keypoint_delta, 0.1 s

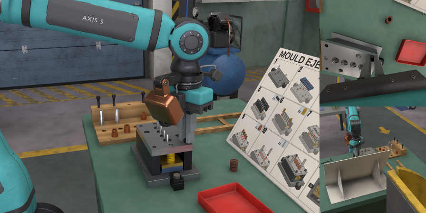R 60 331 722, 1 100 0, 73 -1 -68, 11. Camera 431, 0 34 94, 100 1 0

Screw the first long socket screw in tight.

R501500500514500499483500503
